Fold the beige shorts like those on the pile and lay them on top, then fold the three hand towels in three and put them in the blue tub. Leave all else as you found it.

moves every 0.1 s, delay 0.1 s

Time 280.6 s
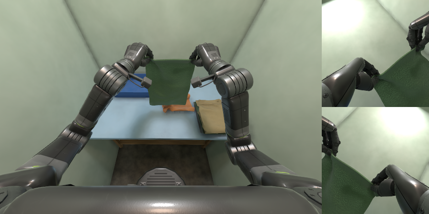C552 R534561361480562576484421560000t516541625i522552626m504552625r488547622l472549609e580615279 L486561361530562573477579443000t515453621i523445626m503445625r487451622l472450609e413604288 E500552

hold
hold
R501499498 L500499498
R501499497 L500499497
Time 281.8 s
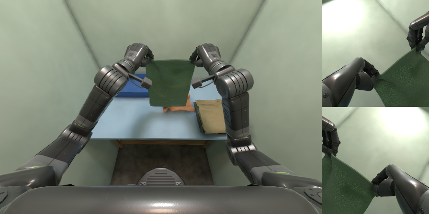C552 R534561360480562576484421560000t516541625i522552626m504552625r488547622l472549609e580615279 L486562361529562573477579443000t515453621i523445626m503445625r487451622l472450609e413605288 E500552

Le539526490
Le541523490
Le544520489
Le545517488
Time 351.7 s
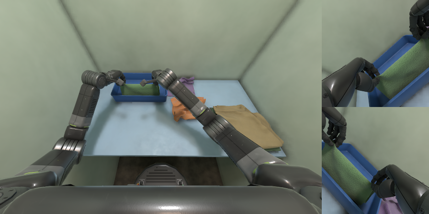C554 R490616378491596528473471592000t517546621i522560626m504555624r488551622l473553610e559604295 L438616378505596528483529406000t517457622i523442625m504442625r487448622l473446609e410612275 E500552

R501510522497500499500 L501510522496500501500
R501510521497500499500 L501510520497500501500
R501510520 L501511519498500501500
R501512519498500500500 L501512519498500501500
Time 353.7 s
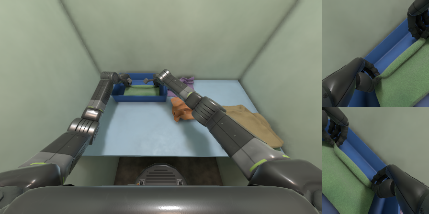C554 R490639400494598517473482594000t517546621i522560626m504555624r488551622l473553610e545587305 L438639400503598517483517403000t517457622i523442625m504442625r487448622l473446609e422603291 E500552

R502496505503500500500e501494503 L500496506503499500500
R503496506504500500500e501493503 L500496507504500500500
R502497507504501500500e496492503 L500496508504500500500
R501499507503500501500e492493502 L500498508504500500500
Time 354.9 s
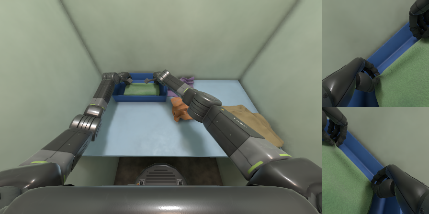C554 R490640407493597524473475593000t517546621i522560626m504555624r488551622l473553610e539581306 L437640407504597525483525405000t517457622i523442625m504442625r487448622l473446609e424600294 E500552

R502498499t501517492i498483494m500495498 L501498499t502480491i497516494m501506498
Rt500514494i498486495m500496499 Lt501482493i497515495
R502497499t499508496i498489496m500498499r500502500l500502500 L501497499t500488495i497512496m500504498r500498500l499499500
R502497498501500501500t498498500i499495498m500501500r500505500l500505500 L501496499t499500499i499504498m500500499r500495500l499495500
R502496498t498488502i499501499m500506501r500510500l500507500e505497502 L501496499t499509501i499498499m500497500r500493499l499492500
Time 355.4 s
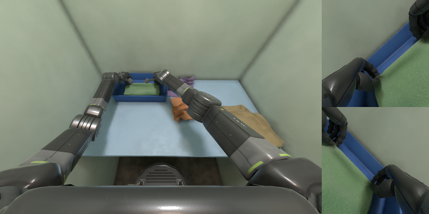C554 R490640407493597524473475593000t517545622i521560626m504555624r488552622l473554610e538581306 L438640407504597525483525405000t516457623i521441626m504442625r487447622l473445609e424600294 E500552

Ri500499499m500505501r500507500e504496503 L501496499t499509502i500499499m500499500r500494500l500494500
R501496499t498484502i500505499m501510501r500508500l501506499 L501496499t500513502i500494500m500494501r500492500l500493500
R500497498t499493501i500502500m500504500r500503500l500505500 L501497499500500499500t500507501i500496500m500497500r500495500
R501496498t500492500i500507500m500507500r500507500l500507500 L501497499t500507500i500493500m500493500r500493500l500493500
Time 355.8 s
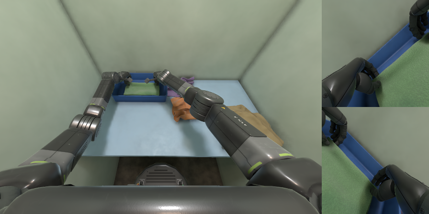C554 R490639407493597525473474593016t515531624i521561625m504562625r488562622l473562609e540580307 L438639407504597525483525405015t515468624i521438625m504438625r487438622l472437609e424600294 E500552

Rt500497500l499507500 L501497499
Rm500503500
R501498498t500498500i500503500m500502500r500502500l500504500 Lt500502500i500498500m500498500r500497500l500497500
Rt500496500i500504500m500504500r500504500l500504500 Lt500504500i500496500m500496500r500496500l500496500
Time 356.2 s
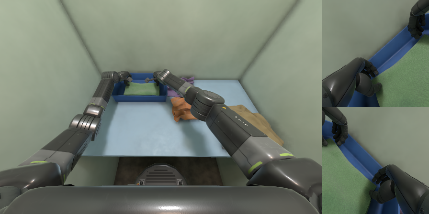C554 R490639407493597525473474593025t515527624i521567625m504567625r488567622l472569609e541580307 L438638407505597525484526405025t515473624i521433625m504433625r487433622l472431609e424600294 E500552

Ll500496500
hold
Rt500497500i500503500m500502500r500503500l500503500 Lt500503500i500498500m500497500r500497500l500497500
R501498498t500496500i500504500m500503500r500504500l500504500 Lt500504500i500497500m500497500r500496500l500496500
L501498498m500497500
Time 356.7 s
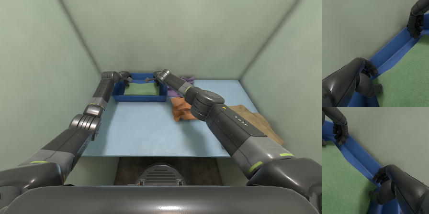C554 R490638407493597525473474593033t515523624i521571625m504571625r487571622l472573609e541580307 L438638407505597525484526405033t515477624i521429625m504429625r487429622l472427609e424600294 E500552

hold
R501498498t500497500i500502500m500503500r500502500l500503500 Lt500503500i500497500m500497500r500498500l500498500
R501497498i500502500m500503500r500502500 L500497499t500503500i500497500r500497500l500498500
Rt501497500i500503500m500503500r500502500l500503500 Lm500497500l500498500
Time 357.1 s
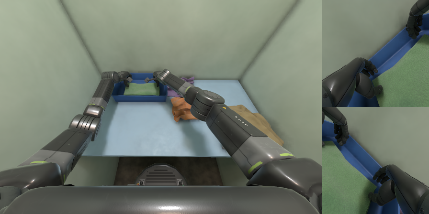C554 R490638407493597525473474593041t514519624i521575625m504575625r487575622l472577609e541580307 L438638406505597525484526405041t515481624i521425625m504425625r487425622l472423609e424600294 E500552

R501497497r500502500 L501496499t500502500i500498500r500498500l500498500
R501495497 L501494498
R501485496501500500500e513493504 L501485497501500500500
R501475495e521490506 L501476495502500500500
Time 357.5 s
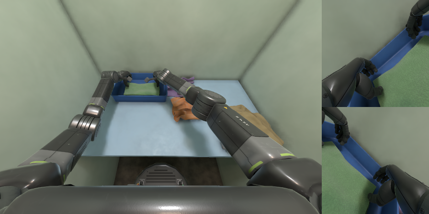C554 R490637407493597525473474593045t515517624i521577625m504577625r487578622l472579609e542580307 L438637406505597525484526405045t514483624i521423625m504423625r487423622l472421609e424600294 E500552

R502469493502500501500e526489506 L501469494503500500500
R502469492502500501500 L501469493
R502471492502500501500 L501471493502500500500
R501475492502500501500 L501476492502500500500
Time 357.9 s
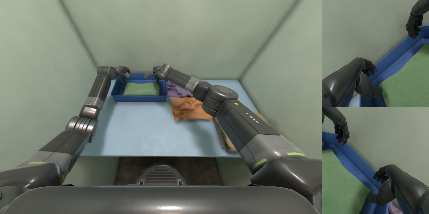C554 R490626405492596528474471592045t515517624i521577625m504577625r487578622l472580609e552576309 L438626405505596528484529406045t514483624i521423625m504423625r487422622l472420609e421601292 E500552

R501482493 L500483493
R500487494501500500500 L501487494501500499500
R501493496501500500500 L501492496
L501496498501500500500
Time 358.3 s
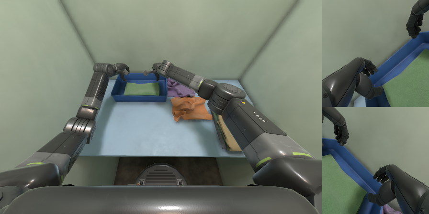C554 R490620403492595530474469591045t515517624i521577625m504577625r487578622l472580609e557574310 L438620402505595530484530406045t514483624i521423625m504423625r487422622l472420609e419601291 E500552

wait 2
L501498499
hold
B499500500
B491500500
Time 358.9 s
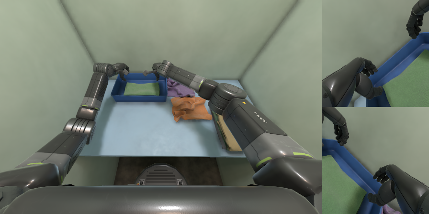C554 R490620402491595530474469591045t515517624i521577625m504577625r487578622l472580609e558575310 L438619402505595531484531406045t514483624i521423625m504423625r487422622l472420609e419602291 E500552

B476499500
R501496496 B460498500
B450497500
B447497500
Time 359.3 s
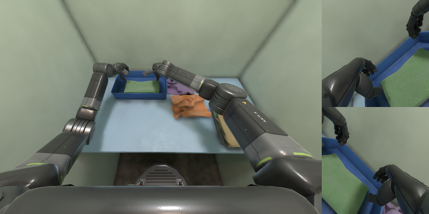C554 R490620401492595529474470592045t515517624i521577625m504577625r487578622l472580609e559574307 L438620401505595530484530406045t514483624i521423625m504423625r487422622l472420609e419602287 E500552

B451497500
B462498500
B479499500
hold
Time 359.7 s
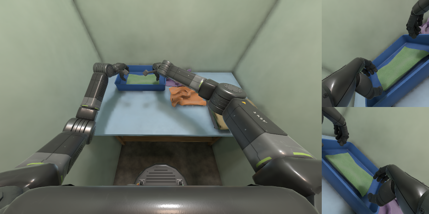C553 R490619404491595531474468591045t515517624i521577625m504577625r487578622l472580609e557575312 L437619403505595531484531406045t514483624i521423625m504423625r487422622l472420609e419602293 E500552

hold
hold
hold
hold
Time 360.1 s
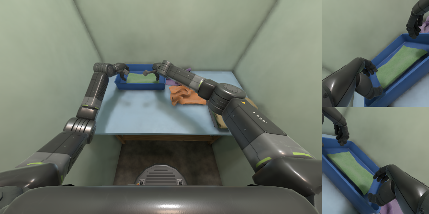C554 R490620402491595530474469591045t515517624i521577625m504577625r487578622l472580609e557574309 L438620402505595530484531406045t514483624i521423625m504423625r487422622l472420609e419601290 E500552

hold
hold
hold
hold
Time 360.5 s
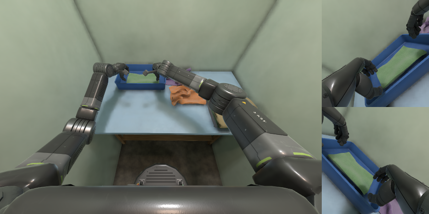C554 R490619403491595530474469591045t515517624i521577625m504577625r487578622l472580609e558574310 L437619402505595531484531406045t514483624i521423625m504423625r487422622l472420609e419602291 E500552

hold
hold
R509497494499500500500 L509497494499501500500
R518495488498500499500 L519496489498503501500
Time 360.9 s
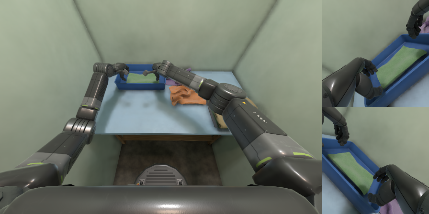C554 R490619402491595530474469591045t515517624i521577625m504577625r487578622l472580609e558574310 L438619402505595531484531406045t514483624i521423625m504423625r487422622l472420609e419602291 E500552

R530494482497500499500 L532494483497505501500
R538494477496500499500i500499500 L541493478496505501500
R542495475495500499500 L545494475495506501500
R542495475495500499500i500501500r500499500e544495489 L545495475495506501500t501499500
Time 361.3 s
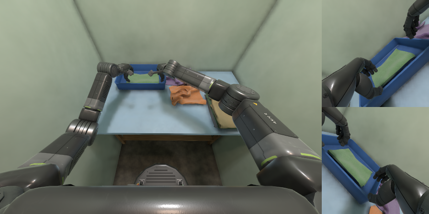C554 R500618397493596527473472592045t515517624i521577625m504577625r487578622l472580609e570575308 L448618397506596527479527406045t514483624i521423625m504423625r487422622l472420609e421604290 E500552

R541496475495500499500i500500501e542493488 L544497475495506501500t501500500i500501500m500501500
R540497476495500499500l500499500 L543498476495506501500i500499500m500499500r500501500l500501500
R539499476495499498500t500505500i500497500m500499500 L543498476495506502500i500501500m500501500e510501502
R539499477495499499500t500500501i500499499m501500500 L543498476496506502500i500499500m500499500e505498504
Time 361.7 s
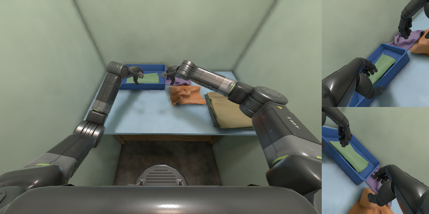C554 R516617387494598521473478594045t515517624i521577626m504577625r487577622l472579609e587573304 L465617387506598520471521407045t515483624i521423625m504423625r487423622l472421609e426606290 E500552

R538500478495500499500t500500501m500499500 L543499475496506501500t500496500i500502500m500501500e502495505
R538502478496500499500r500499500 L542502474496505501500t500499500m500501500e503496505
R537503479496500499500 L541502475497505501500t500497500e504494506
R537505479496500499500t500501499l500499500 L542505475497505501500t500501500m500501500r500501500l500501500e507495506
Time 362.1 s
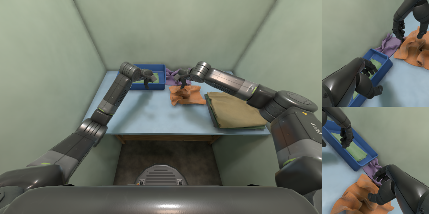C554 R531617378496599515473484595044t515517625i521576625m504576625r487577622l472579609e601571296 L482617378505599514464515408042t515481624i521424625m504423625r487423622l472421609e427605291 E500552

R537506479496500499500i500499500m500499500 L542507475496505501500m500501500
R536509479496500499500r500499500 L541509475496505501500i500499500m500499500
R535511480497500499500t500504500 L541510475497505501500t500496500i500502500m500501500l500501500
R534511480497500499500t500501500m500499500l500499500 L540511474497505501500t500499500i500501500r500501500
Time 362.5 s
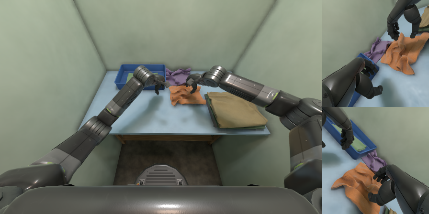C554 R546620370497599510472489596042t515519624i521576625m504575625r487576622l472578609e612570287 L499620368504599509457510410042t515482624i521425625m504424625r487424622l472422609e432605293 E500552

R531511482497500499500t500502500i500499500 L536511476498504501500t500497500
R527510484497500499500t500499500 L531511479498504501500t500501500
R520508489 L524509484
R514505492499500499500 L516506489499502500500
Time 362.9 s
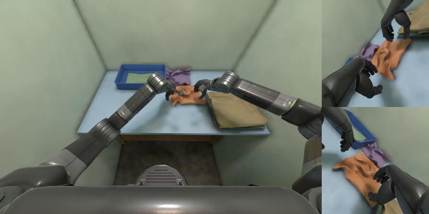C554 R559625363498600506472493596039t515520624i521575625m504574625r487575622l472577609e619570279 L513625359503600506452506413039t515479624i521426625m504425625r487425622l472423609e441607292 E500552

R507503495 L508502494
hold
hold
hold
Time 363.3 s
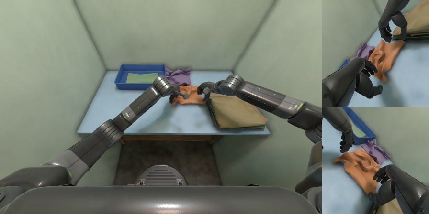C554 R563627361498600505472494596040t515520624i521574625m504574625r487575622l472577609e621569276 L518627356503600505450505413040t515480624i521426625m504425625r487425622l472423609e444608291 E500552

hold
hold
R498498500 L498499499
R497498500
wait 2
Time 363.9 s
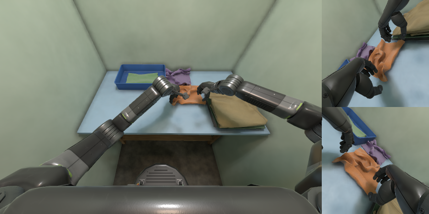C554 R562627361499600505472494596040t515520624i521574625m504574625r488575622l472577609e621569276 L518627356503600505450506413040t515480624i521426625m504425625r487425622l472423609e443608291 E500552

hold
L499499499500504500500
R499500500t500499500i500501500m500501500r500501500l500501500 L500500500499509501500i500499500r500501500l500501500
R499501501500501500500 L500501501499514501500t500496500i500501500m500501500
R499503502500502500500t500498500 L501502501499518501500t500499500
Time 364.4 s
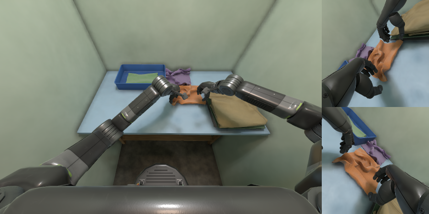C554 R562627362499600505472494596040t515520624i521575625m504574625r488575622l472577609e621569276 L518627356502600504446505416040t515480624i521426625m504425625r487425622l472423609e443607291 E500552

R499504502 L500503500499519500500t500497500
R499504502500502500500m500501500 L501504500499518500500t500501500m500501500l500501500
R499504501 L501504500499517501500
R499504501500501500500t500499500i500501500r500501500l500501500e498499503 L501504500499516501500
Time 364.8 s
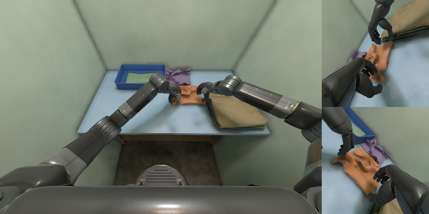C554 R562629363499600505475494597042t515518624i521575625m504575625r487576622l472578609e620570277 L519629357502600502427503432037t515478624i521427625m504426625r487426622l472424609e441605294 E500552

R499505501500501500500 L501505500499515501500
R499505501 L501505500499514500500i500499500r500501500
R499506501500501500500 L501506500499512500500t500496500i500501500m500501500
R499506501500501500500 L501506500500510500500t499500500
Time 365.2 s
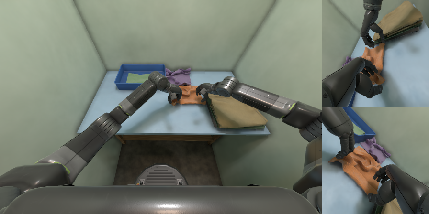C554 R562631363499600505476495597044t515517624i521576625m504576625r487577622l472579609e619571278 L519631357501600500414501449038t515479624i521427625m504427625r487426622l473424609e441602296 E500552

R499506500 L501507500500508501500t500497500
R499507500 L500507499500507501500t500502500
R499507500 L500507499500505500500m500499500
R499507500 L500507499500504500500
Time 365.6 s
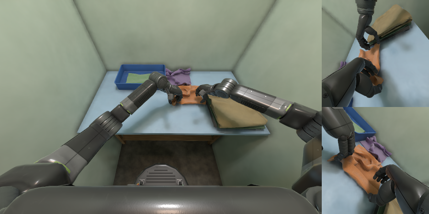C554 R562634364498600505477495597044t515517624i521576625m504576625r487577622l472579609e618572278 L520634357499600500409499460035t515477624i521428625m504428625r487427622l473424609e442601297 E500552

R499507499 L500509500500503500500
R499508499 L500509500
R499509499 L500511499500501500500
R499510500 L500511499500502500500
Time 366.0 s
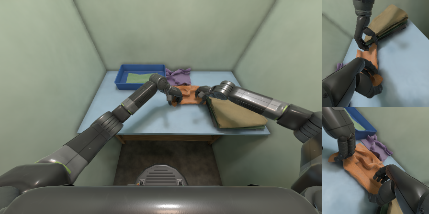C554 R562638364498600505477495597044t515517624i521576625m504576625r487577622l472579609e618574278 L520638357499600500407499464037t515479624i521428625m504427625r487427622l473424609e443601296 E500552

R499510500 L499511499
R499508499 L499509500
R499506499 L499507499
R499504499 L499505499
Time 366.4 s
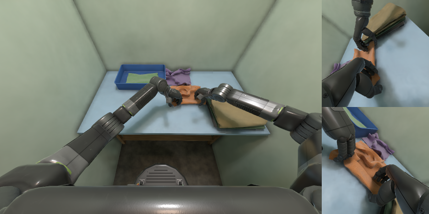C554 R562642364498600505477495597044t515517624i521576625m504576625r487577622l472579609e617576279 L520643357499600500406499465037t515479624i521428625m504427625r487427622l473424609e444602296 E500552

hold
hold
hold
R500499499 L499500501500507499500t500498500r500503500l500504500
